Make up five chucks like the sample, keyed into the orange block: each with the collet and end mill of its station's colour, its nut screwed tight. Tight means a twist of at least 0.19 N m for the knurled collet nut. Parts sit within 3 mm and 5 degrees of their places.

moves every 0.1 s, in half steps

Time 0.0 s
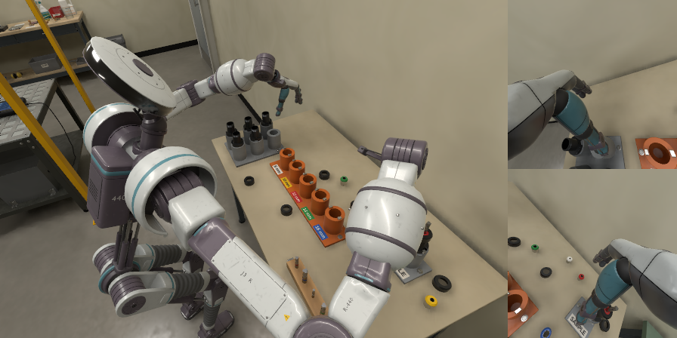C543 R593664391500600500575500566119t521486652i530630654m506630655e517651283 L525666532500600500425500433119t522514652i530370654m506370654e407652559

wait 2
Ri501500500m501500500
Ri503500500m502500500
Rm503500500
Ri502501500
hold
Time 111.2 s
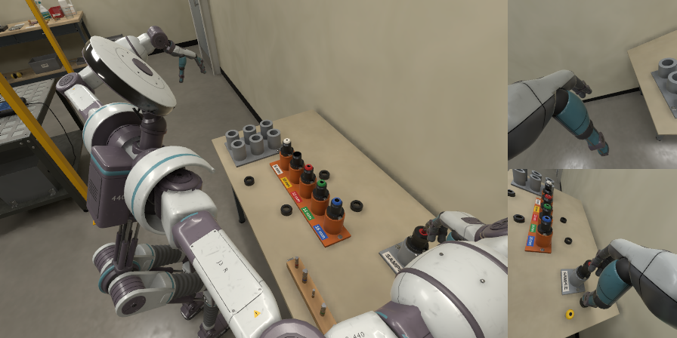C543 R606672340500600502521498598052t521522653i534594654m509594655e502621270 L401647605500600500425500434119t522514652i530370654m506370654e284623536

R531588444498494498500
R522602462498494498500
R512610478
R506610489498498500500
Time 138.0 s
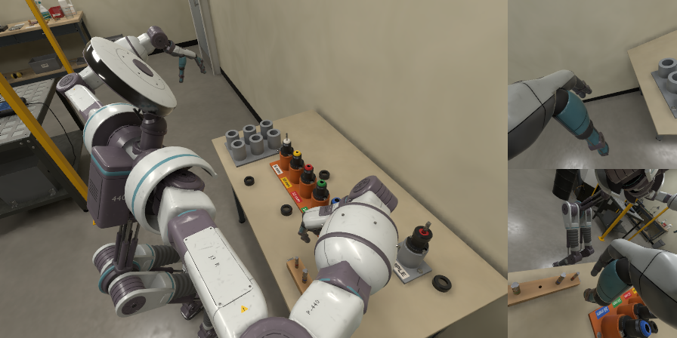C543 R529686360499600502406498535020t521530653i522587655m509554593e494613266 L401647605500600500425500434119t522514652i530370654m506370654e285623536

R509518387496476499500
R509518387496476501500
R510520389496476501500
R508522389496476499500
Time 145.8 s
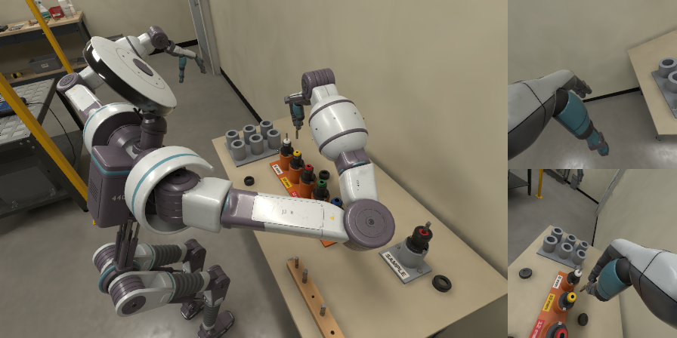C543 R527653475499600503480497598000t521544652i525569655m509555579e553647346 L401647606500600500425500434119t522514652i530370654m506370654e285623536

hold
hold
hold
R500500502
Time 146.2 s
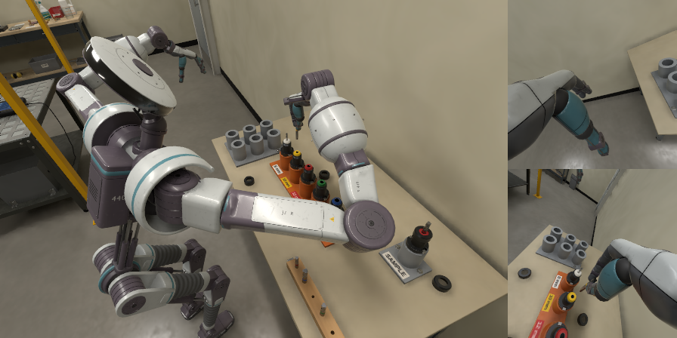C543 R527653475500600504480496598000t521544652i525569655m509555579e552647346 L401647605500600500425500434119t522514652i530370654m506370654e285623536

R500504502
R500518500
R500536500
R502552502
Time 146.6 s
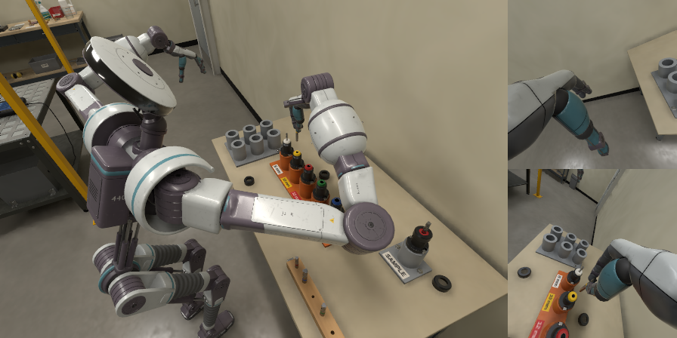C543 R527657475500600504480496598000t521544652i525569655m509555579e552648345 L401647605500600500425500434119t522514652i530370654m506370654e285623536

R502560502
R500554500
R500540500
R500526500
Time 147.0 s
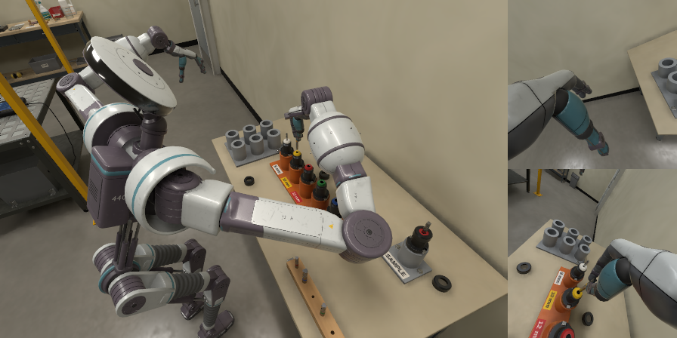C543 R528668475500600504480496598000t521544652i525569655m509555579e551653343 L401647605500600500425500434119t522514652i530370654m506370654e285623536

R500520500
R500514498
R500512500
R500510500
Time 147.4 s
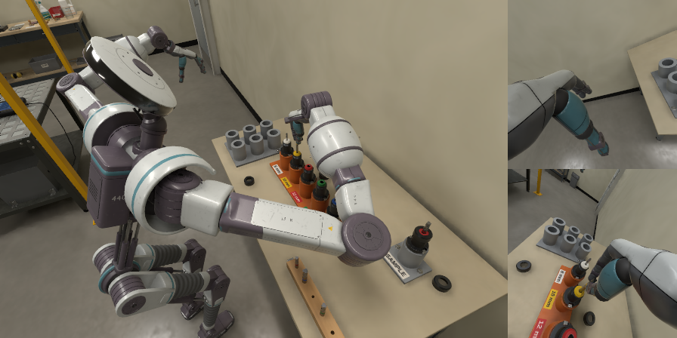C543 R528671475500600504480496598000t521544652i525569655m509555579e550655342 L401647605500600500425500434119t522514652i530370654m506370654e285623536

R500508500
R500504500
R500502500t502508498m500501500
hold
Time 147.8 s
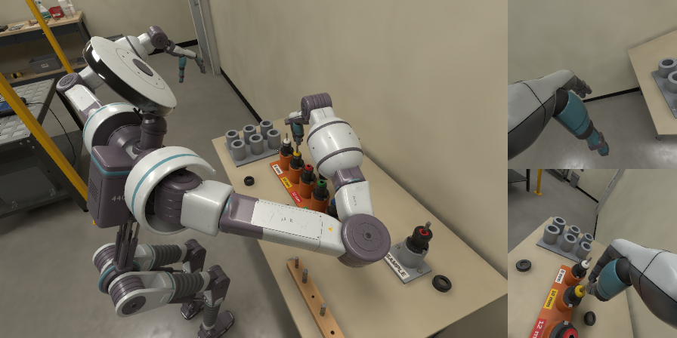C543 R528672475500600504480496598000t521544652i525569655m509555579e550655341 L401647605500600500425500434119t522514652i530370654m506370654e285623536

hold
R500510500
R500522500e499502492
R500530500
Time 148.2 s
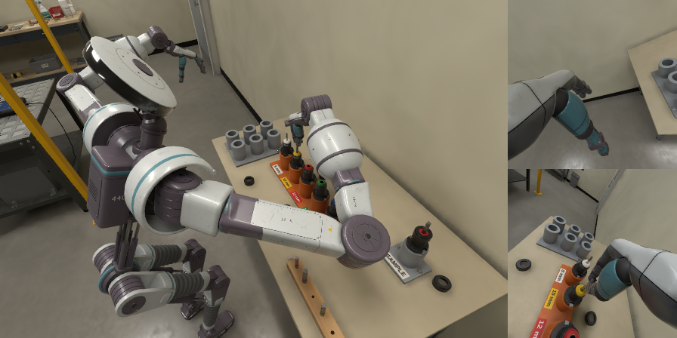C543 R528675475499600504480496598000t522544653i525569655m509556579e550656341 L401647605500600500425500434119t522514652i530370654m506370654e285623536

R500528500
R498526500
R500520500
R500512500
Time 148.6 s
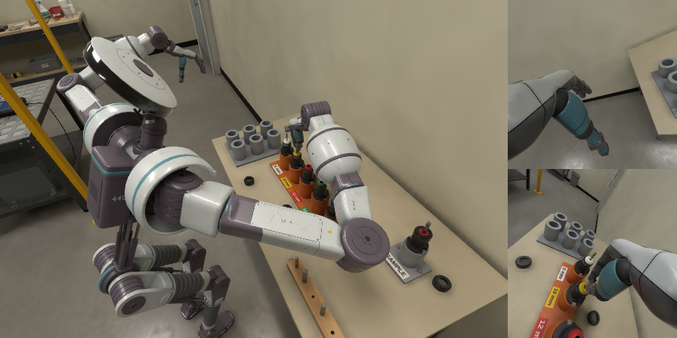C543 R528680475499600504480496598000t522544653i525569655m509556579e549657340 L401647605500600500425500434119t522514652i530370654m506370654e285623536

R500508500
hold
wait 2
R500498500t501504499i501496499
Rt500501500i500499500
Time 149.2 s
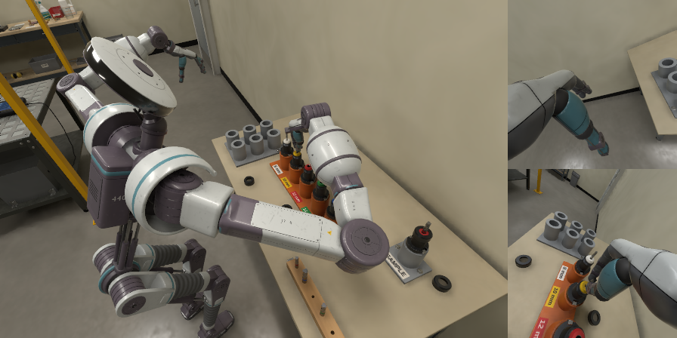C543 R528681475500600504480496598000t522544653i525569655m509556579e549658339 L401647605500600500425500434119t522514652i530370654m506370654e285623536

R500496500t500499500i500501500
R500492500
R500470500t500499500i500501500
R499448496500498500500t500499500
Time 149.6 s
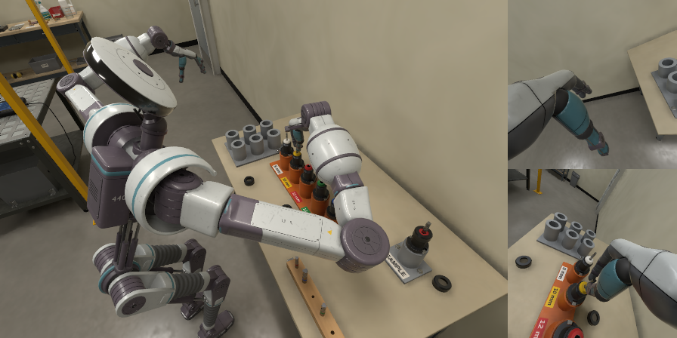C543 R528678475499600504480496598001t521542653i525571655m509556579e549657340 L401647605500600500425500434119t522514652i530370654m506370654e285623536

R496440474500488500500t500495500i499505500m500500501
R493446444500476500500t500491500i498510500m500501504
R490472417498468500500t500489500i498513500m500499508
R489498398498466500500t500490500i498511500m500496507e475478413
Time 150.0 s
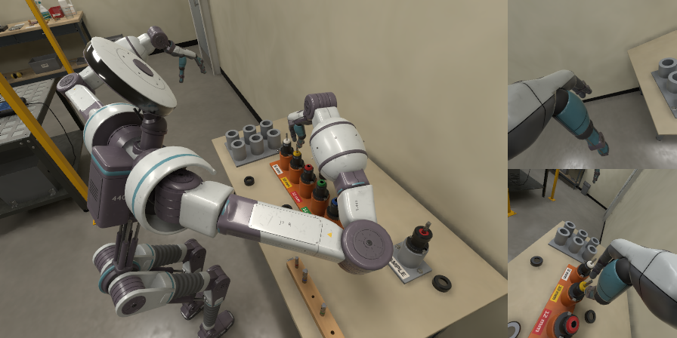C543 R526668465500600504466496594014t521534653i523580655m509556583e548652333 L401647606500600500425500434119t522514652i530370654m506370654e285623536

R488518391498468500500t500495501i499507500m500499507
R488522391498468500500m500500506
R488528393496468501500
R488528393496468501500
